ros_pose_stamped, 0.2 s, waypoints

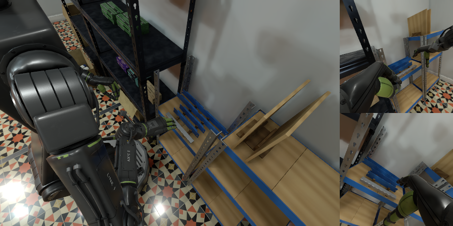R 300 -192 166, 34 -2 -94, 94 -8 34, 96, tips 15 -12 123, 21 106 124, 4 106 125, -13 107 122, -28 104 102. L 195 61 224, 12 -57 -81, -89 30 -34, 0, tips 14 -42 123, 22 -50 126, 4 -49 125, -12 -51 122, -28 -53 110. Base. Camera 88 -478 828, 38 42 -83, 79 -61 5
right_pose: {position: {x: 0.3004, y: -0.1920, z: 0.1661}, orientation: {x: 0.725, y: 0.667, z: 0.117, w: 0.125}}
right_gripper: {position: 0.0960}
right_thumb: {thumb_x: 0.0150, thumb_y: -0.0120, thumb_z: 0.1231}
right_index: {index_x: 0.0211, index_y: 0.1057, index_z: 0.1242}
right_middle: {middle_x: 0.0040, middle_y: 0.1063, middle_z: 0.1253}
right_ring: {ring_x: -0.0125, ring_y: 0.1067, ring_z: 0.1216}
right_little: {little_x: -0.0281, little_y: 0.1044, little_z: 0.1022}
left_pose: {position: {x: 0.1948, y: 0.0609, z: 0.2240}, orientation: {x: 0.520, y: -0.798, z: 0.284, w: 0.109}}
left_gripper: {position: 0.0000}
left_thumb: {thumb_x: 0.0142, thumb_y: -0.0417, thumb_z: 0.1230}
left_index: {index_x: 0.0219, index_y: -0.0505, index_z: 0.1257}
left_middle: {middle_x: 0.0043, middle_y: -0.0491, middle_z: 0.1249}
left_ring: {ring_x: -0.0123, ring_y: -0.0509, ring_z: 0.1217}
left_little: {little_x: -0.0276, little_y: -0.0529, little_z: 0.1096}
base: {forward: 0.0000, left: 0.0000, turn_left: 0.000}

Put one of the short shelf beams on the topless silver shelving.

right_pose: {position: {x: 0.3004, y: -0.1919, z: 0.1662}, orientation: {x: 0.725, y: 0.667, z: 0.118, w: 0.126}}
right_index: {index_x: 0.0211, index_y: 0.1056, index_z: 0.1243}
right_ring: {ring_x: -0.0126, ring_y: 0.1067, ring_z: 0.1216}
left_pose: {position: {x: 0.1949, y: 0.0609, z: 0.2238}, orientation: {x: 0.519, y: -0.798, z: 0.284, w: 0.109}}
left_thumb: {thumb_x: 0.0155, thumb_y: -0.0439, thumb_z: 0.1228}
left_index: {index_x: 0.0216, index_y: -0.0490, index_z: 0.1255}
left_middle: {middle_x: 0.0044, middle_y: -0.0488, middle_z: 0.1248}
left_ring: {ring_x: -0.0123, ring_y: -0.0514, ring_z: 0.1217}
base: {forward: 0.0252, left: -0.0114, turn_left: 0.056}
